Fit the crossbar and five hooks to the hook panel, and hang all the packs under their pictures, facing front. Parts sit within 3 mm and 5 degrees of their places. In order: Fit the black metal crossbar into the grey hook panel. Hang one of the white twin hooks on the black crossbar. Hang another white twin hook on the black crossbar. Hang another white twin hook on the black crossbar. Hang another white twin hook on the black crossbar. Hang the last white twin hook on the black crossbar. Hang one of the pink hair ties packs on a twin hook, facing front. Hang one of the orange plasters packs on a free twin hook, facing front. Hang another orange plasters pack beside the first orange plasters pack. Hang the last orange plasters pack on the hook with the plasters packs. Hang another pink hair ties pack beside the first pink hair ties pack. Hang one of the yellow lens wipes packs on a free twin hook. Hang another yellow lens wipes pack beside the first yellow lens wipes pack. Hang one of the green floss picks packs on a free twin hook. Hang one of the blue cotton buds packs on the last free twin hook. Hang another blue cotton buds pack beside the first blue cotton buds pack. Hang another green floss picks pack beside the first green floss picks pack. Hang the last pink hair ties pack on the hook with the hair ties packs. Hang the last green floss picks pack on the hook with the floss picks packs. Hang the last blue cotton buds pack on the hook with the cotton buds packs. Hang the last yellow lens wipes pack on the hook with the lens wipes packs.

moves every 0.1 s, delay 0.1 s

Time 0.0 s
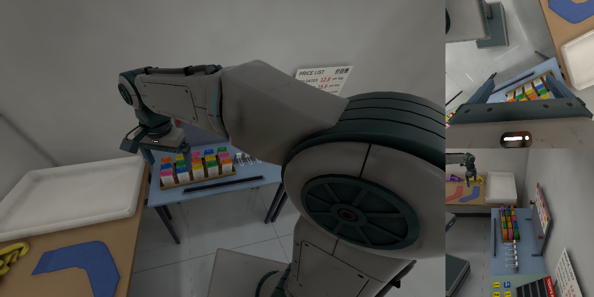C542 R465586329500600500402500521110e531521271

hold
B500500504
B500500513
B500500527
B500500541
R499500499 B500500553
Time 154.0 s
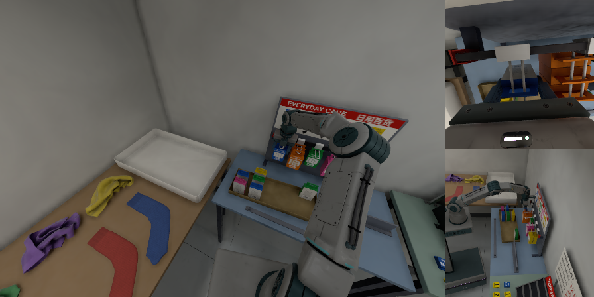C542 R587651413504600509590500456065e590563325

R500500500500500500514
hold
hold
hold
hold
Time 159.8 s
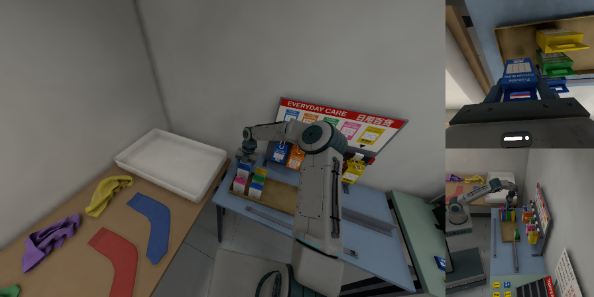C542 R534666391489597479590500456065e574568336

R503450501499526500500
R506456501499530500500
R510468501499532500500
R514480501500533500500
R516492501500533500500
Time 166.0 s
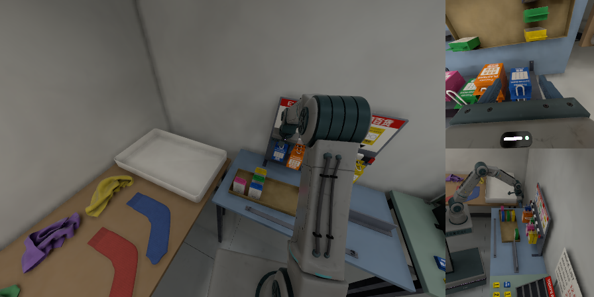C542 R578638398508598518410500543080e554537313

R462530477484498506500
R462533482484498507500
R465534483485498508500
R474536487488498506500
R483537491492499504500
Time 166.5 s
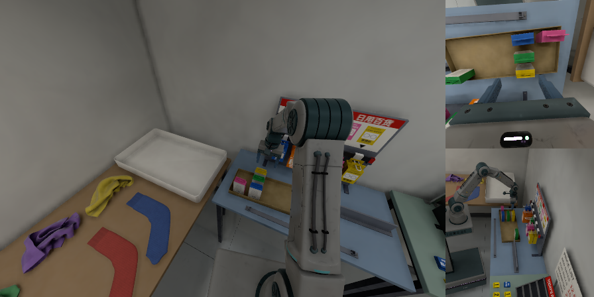C542 R560652387498600495408500540080e552543320

R492532496
R497522498
R500511500500500500500
hold
hold
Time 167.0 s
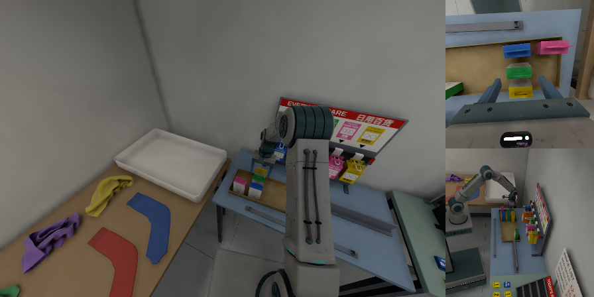C542 R555666385494599487408500539080e552550327

hold
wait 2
R500507499
R500516498
R500522497
R500523497
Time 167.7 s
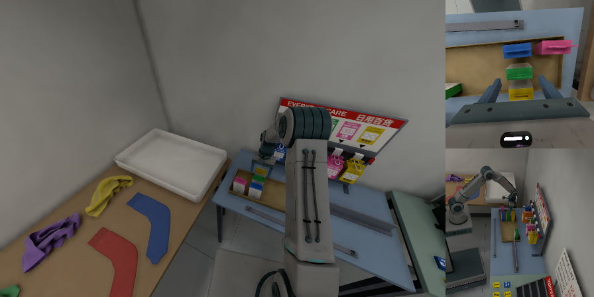C542 R555671385494599487408500539080e552553330

R499522498
R499520499
R499517499
R500514498
R500508499
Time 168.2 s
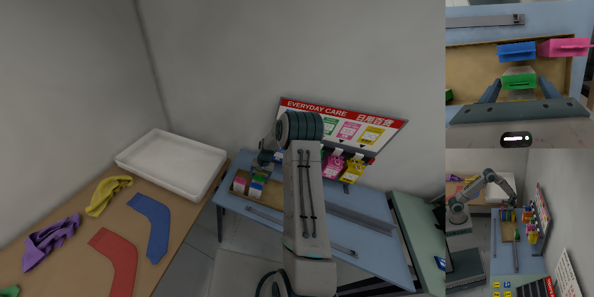C542 R555680384494599487408500539080e553557333

R500503500
hold
R500500500500500500482
hold
hold
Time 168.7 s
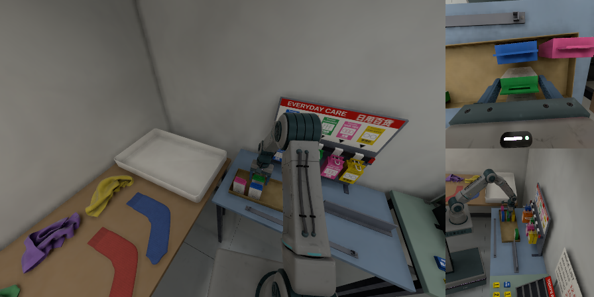C542 R555683384494599487408500539066e553558334

hold
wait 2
R500489500
R500477500500501500500
R500462500500507500500
R500452500500513500500
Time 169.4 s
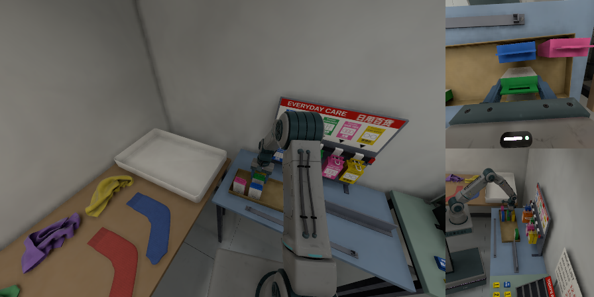C542 R555676384494599487409500541065e552553330

R500445500500519500500
R502444499500524500500
R506451499500529500500
R513460498499533500500
R521475496499534500500
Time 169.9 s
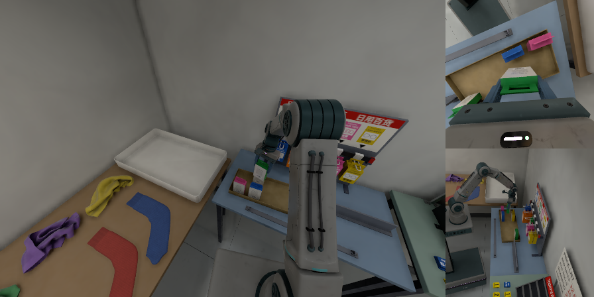C542 R557650383490599491433500575065e550540317

R526488494500534500500
R529497493500534500500
R530500494500535500500
R530502494500534500500
R530503493500534499500
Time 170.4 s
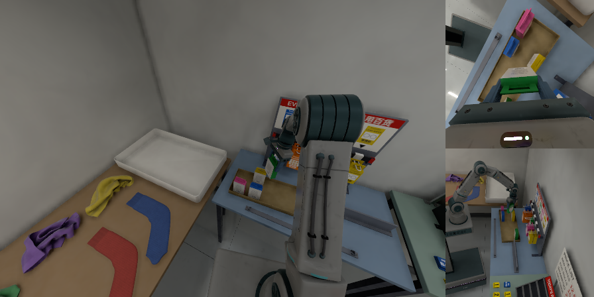C542 R571645380486599499490500600065e553537313

R530502493500534499500
R530502493500534500500
R529502494500534500500
R528503494500535500500
R527502494500535499500
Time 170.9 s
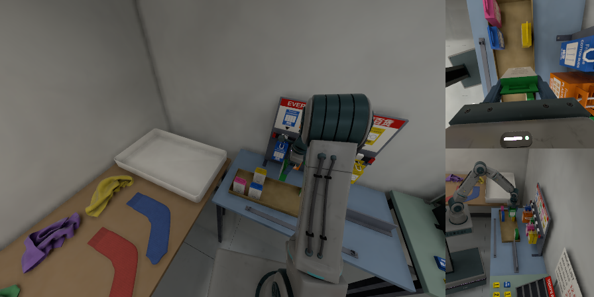C542 R586646377488599507550500586065e555537313

R527502494500534499500
R526502494500534500500
R525502494500534500500
R525501494500534499500
R525501494500534499500
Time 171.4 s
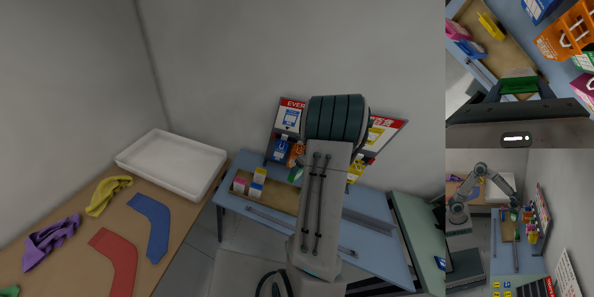C542 R598647374493599512589500546065e555538314

R526502495500535500500
R526502495500535500500
R526501499500533500500
R526501505500531499500
R524502517500524499500
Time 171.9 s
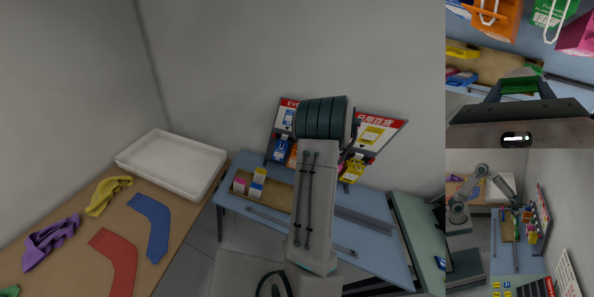C542 R612648371502599513599500485065e554541318

R520502526500516500500
R515501526500510500500
R511500521500507500500
R506499512
R502500504
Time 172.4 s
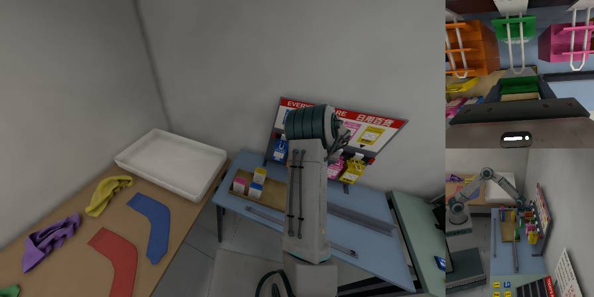C542 R621649382506599511590500457065e556551328

hold
hold
R502500504
R504501509
R506502512
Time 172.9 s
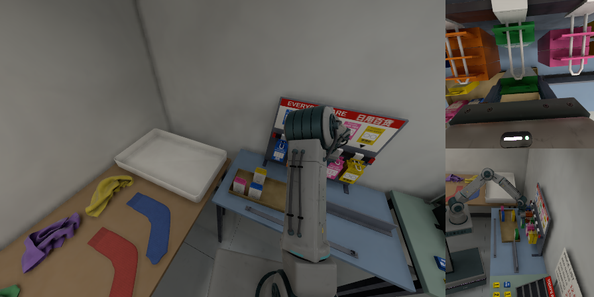C542 R623649384506599512590500456065e557553330

R507502515
R508502516501500500500
R508503517
R507503515
R505504511
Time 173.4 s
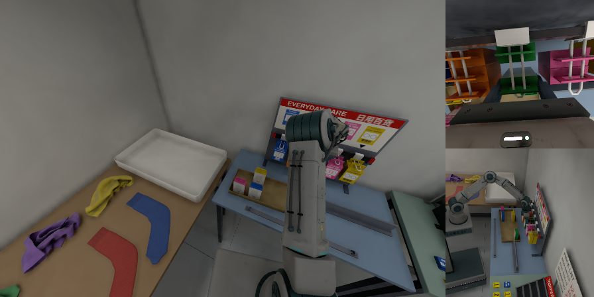C542 R627650392506599512590500456065e561559334

hold
R501501501
hold
hold
R500500501500500500514
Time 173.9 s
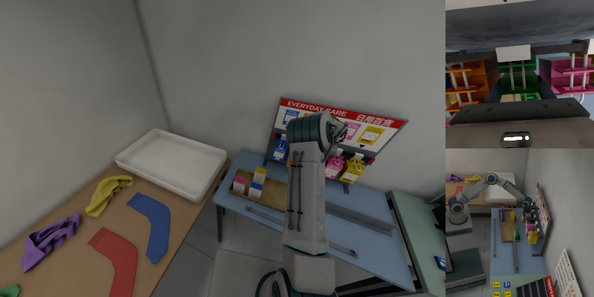C542 R627651394506599512590500456065e562561335

hold
hold
hold
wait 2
R498491495
R495480490
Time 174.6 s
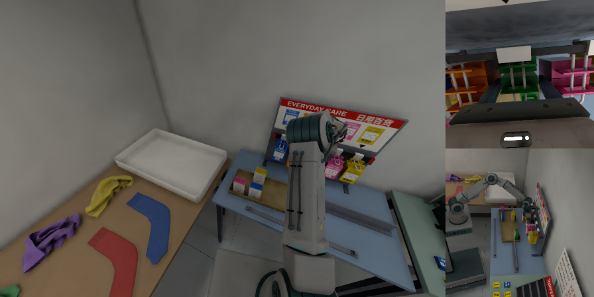C542 R627651394506599512590500456079e562561335

R492469483
R489466477
R483474468
R474486462499500500500
R461499471497500501500
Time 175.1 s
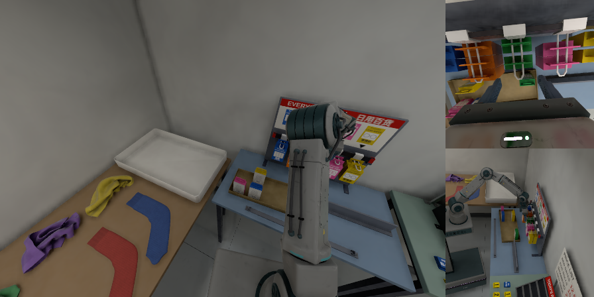C542 R622638384506599512590500456079e555548325

R451507486494500502500
R445512497493500503500
R443512501493500503500
R443511502494500504500
R443512503494500503500
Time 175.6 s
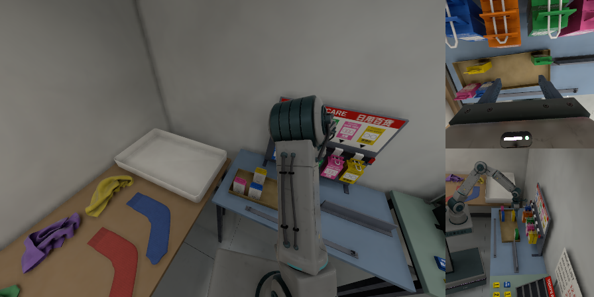C542 R595641377502600503590500456079e538542319

R444512503493500503500
R443512503493499503500
R444512503494499503500e464515505
R444512503494500503500e457520506
R443511503494500503500e457523505
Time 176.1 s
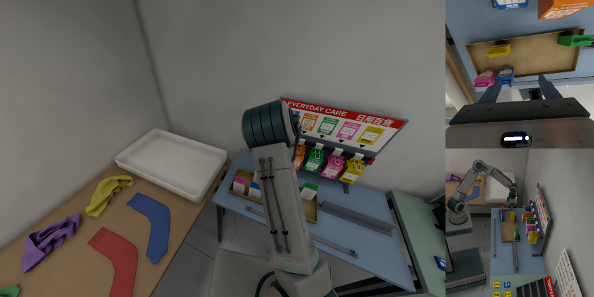C542 R565648379497600492590499457079e520548321

R444511503494500504500e460524503
R445512502494500504500e464524502
R446515502494500503500e466525502
R455523502495500502500e471528505
R468531502496500502500e477531508
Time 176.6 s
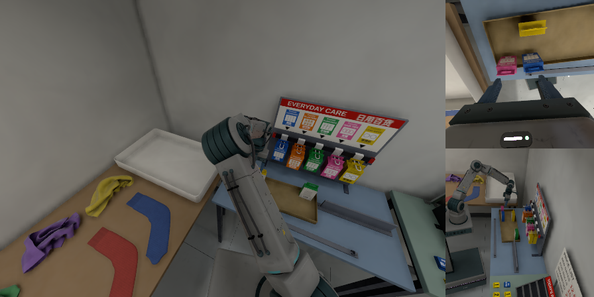C542 R539654380491598482590500457079e505558321

R483530501e487524508
R494523500e495514506
R500512500e499507504
hold
hold
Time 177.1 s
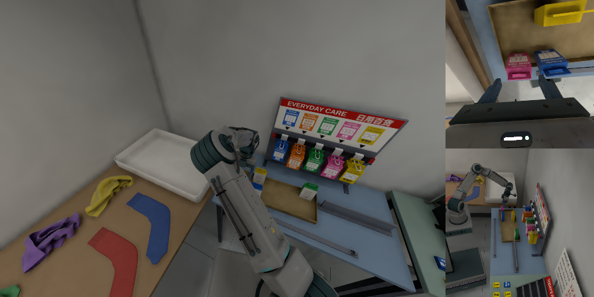C542 R530666380490597478590500457079e498569325

hold
hold
hold
R499508498
R498516496500501500500
R497522496
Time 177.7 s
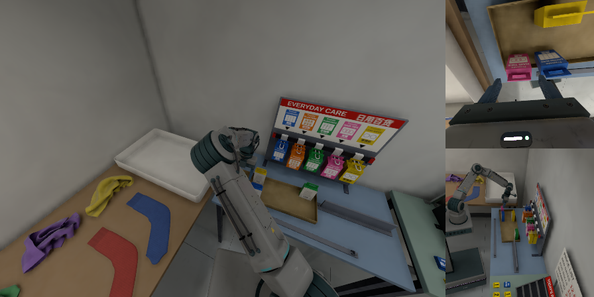C542 R530667380490597478590500457079e498569325

R497523496
R498522496
R499520497
R499518497
R499515497
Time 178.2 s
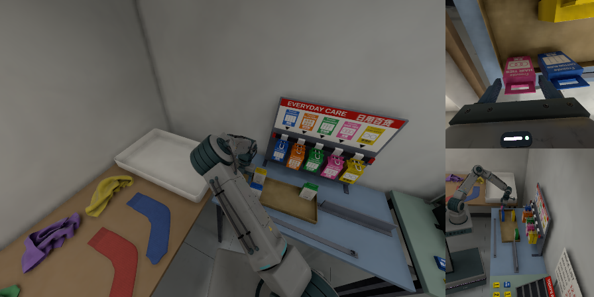C542 R528679378490597478590500456079e497575328

R499508499
hold
hold
R500500500500500500483
hold
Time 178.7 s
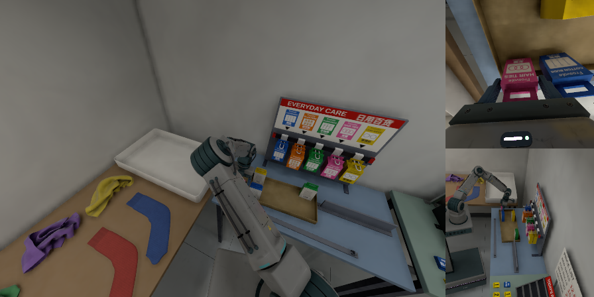C542 R528682378489597478590500456079e497576328

hold
hold
hold
R500500499500500500496
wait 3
R500489500
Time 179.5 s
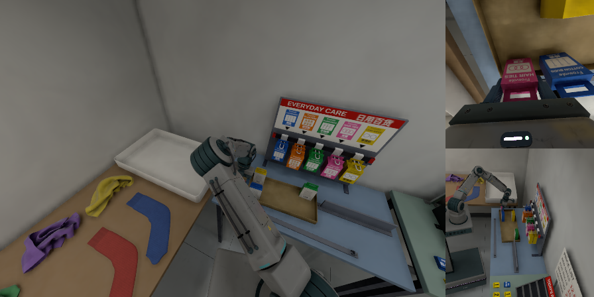C542 R528682378490597478590500456065e497576328

R500477500500499500500
R501462500500494500500
R501452500500488500500e500475485
R502445500500482500500e501472482
R504444499500478500500e504472482
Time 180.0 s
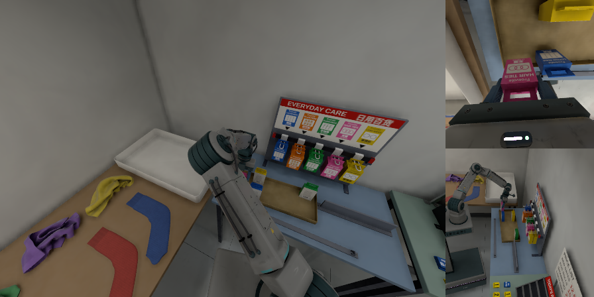C542 R528663378493597477596500471065e497565321

R513448498500473500500
R524455496499469500500
R537470494499466500500
R548486493500465500500
R555497492500466500500
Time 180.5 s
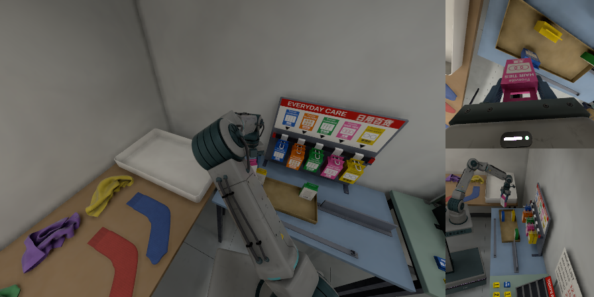C542 R540644376505597477598500520065e502554316

R558501492500466499500
R558502491500465499500
R558502491500465500500
R557502492500466500500
R555502493500466500500
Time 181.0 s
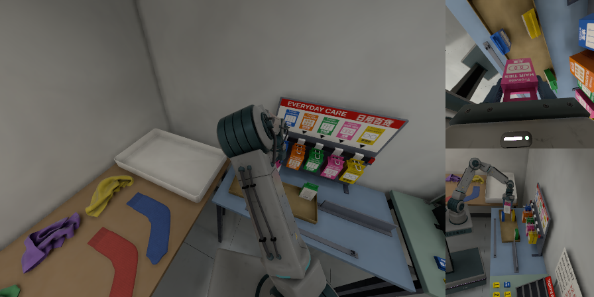C542 R570644371517597484568500574065e516546316

R552502493500465500500
R550501493500465500500
R548502494500465500500
R547502494500465500500
R545502494500465500500
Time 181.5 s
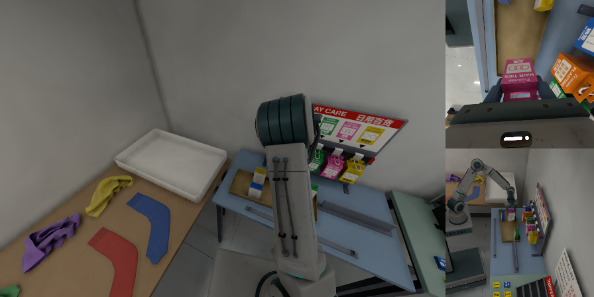C542 R599646367523597499505500600065e538538314

R545501494500466500500
R544502494500466500500
R544502494500465500500
R543501494500465500500
R543501495500465500500
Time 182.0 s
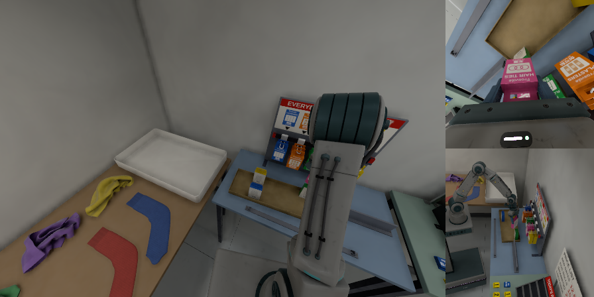C542 R622647364519597513445500584065e562535308

R542502500500467500500
R540503506500469500500
R532502517500476500500
R523501526501484500500
R515500527501490500500
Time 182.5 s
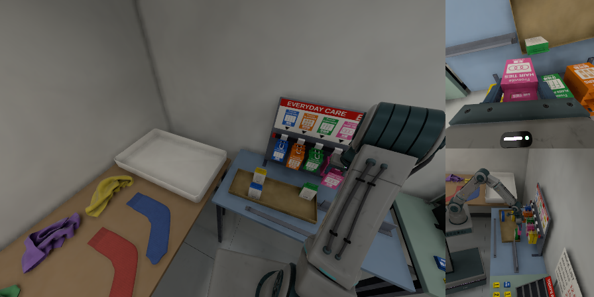C542 R640647370511597520413500549065e582541308

R510500521500494500500
R506500511500497499500
hold
hold
hold
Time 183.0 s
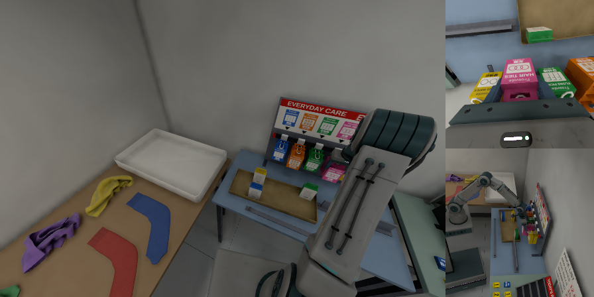C542 R643647375511597521410500544065e584544311

R501503503
R502505506e500507508
R504505509
R505504509
R505503509
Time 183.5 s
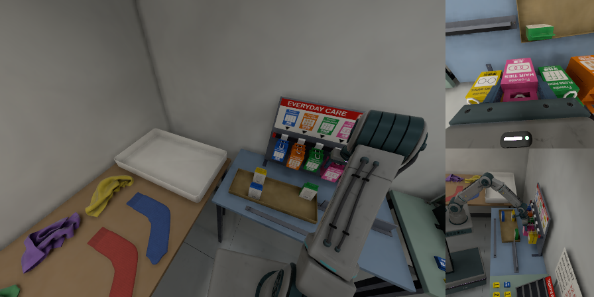C542 R645649379511597521410500544065e585547313

R503504508
R502503505
hold
hold
hold
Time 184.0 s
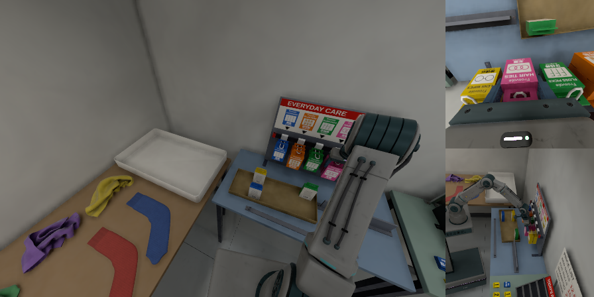C542 R646650381511597521410500544065e586549315

hold
R500500500500500500515
hold
hold
hold
hold
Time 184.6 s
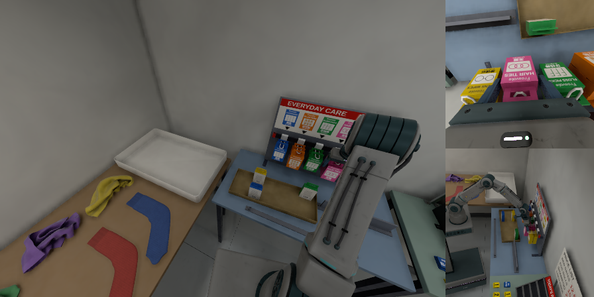C542 R646650381511597521410500544080e586549315

hold
R498492496
R496483492
R493473487
R490469482
R486474474499500501500
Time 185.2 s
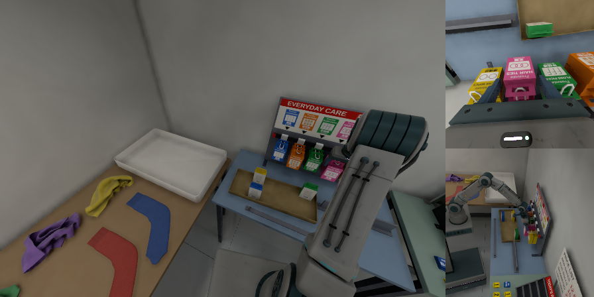C542 R644644378511597521410500544080e583545311

R481486470498500501500
R474510481493500503500
R469530496489500506500
R468542506487500507500
R471542506488500506500
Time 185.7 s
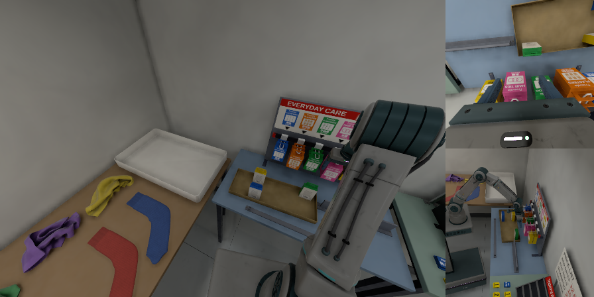C542 R633643368506599513410500544080e577539308

R478541503491500504500
R486540502494500503500
R494532501
R498521501
R500510500
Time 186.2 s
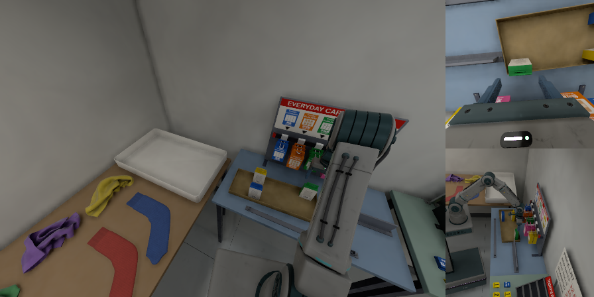C542 R623664370499600499410500544080e578550320

hold
hold
hold
R499507500
R499516500
R499522500499501500500
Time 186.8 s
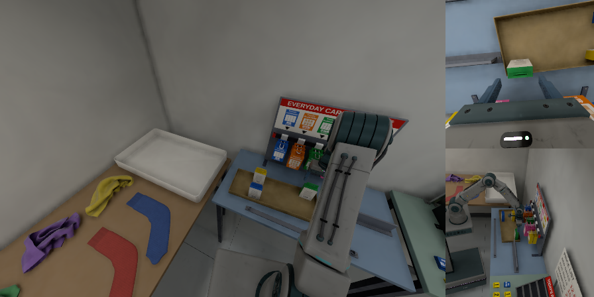C542 R623667370499600499410500544080e579551321

R499523499
R499522500500500500500
R500520499
R500517500
R500514500
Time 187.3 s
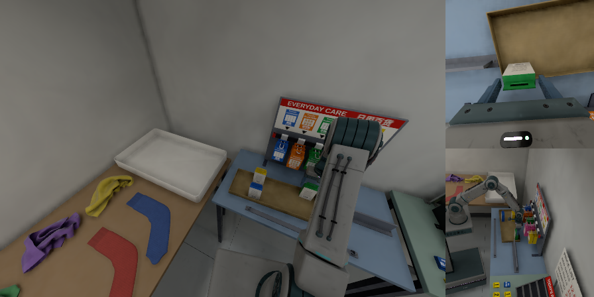C542 R623678370499600498410500544080e582557325

R500508500
hold
hold
R500500499500500500483
hold
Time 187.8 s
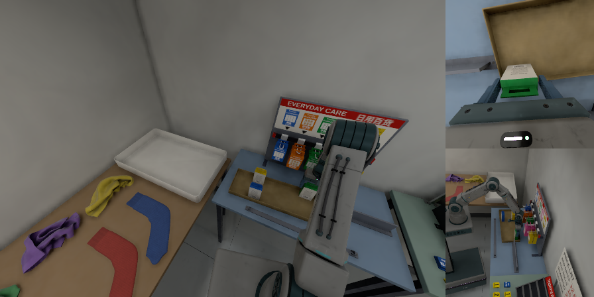C542 R623682370499600498410500544079e583560327

R500500500
hold
R500500500500500500496
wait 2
R500490500
R500478500500501500500
R500462500500506500500
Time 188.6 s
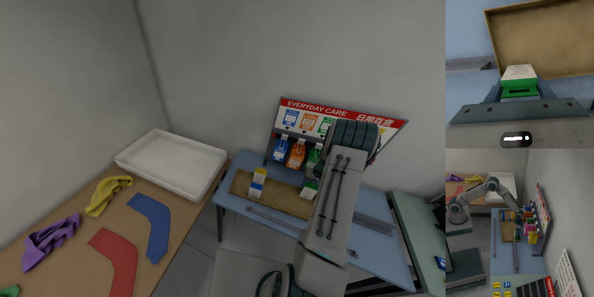C542 R623678370499600499411500545065e582557325

R500452500500512500500
R500446501500519500500
R500445500500524500500
R499452500500529500500
R498461500499532500500
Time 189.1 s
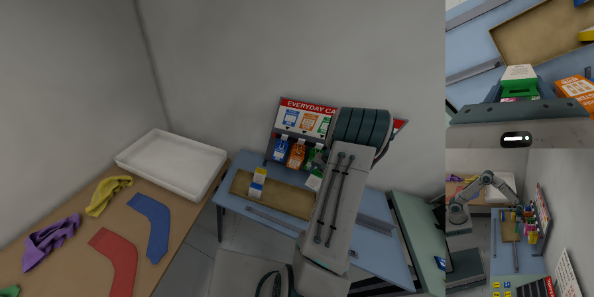C542 R623654370499600499428500570065e575547318

R497475500499533500500
R497486501500534500500
R497495500500534500500
R497500500500534500500
R496503500500534500500e487503508
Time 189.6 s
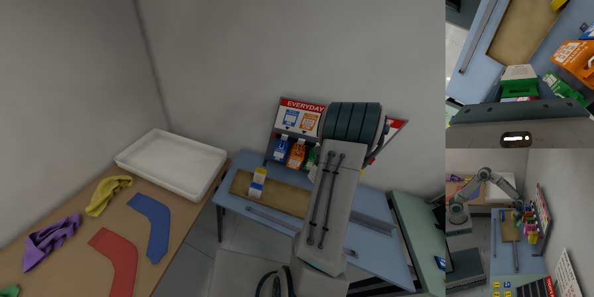C542 R621645370498600500481500598065e568543317

R497503500500534500500
R496502500500534500500
R497502499500534500500
R497502499500534500500
R497502500500534500500
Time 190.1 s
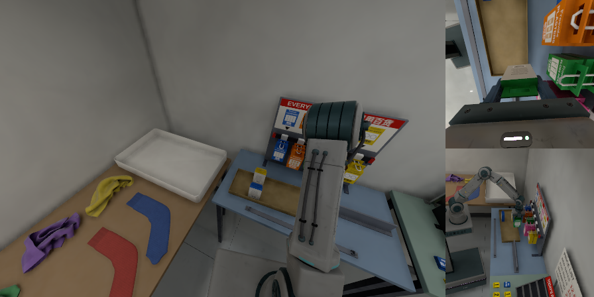C542 R619646370498600501547500588065e561545321

R497502500500534500500
R497502500500534499500
R497502499500534499500
R497502500500534500500
R497502500500534500500
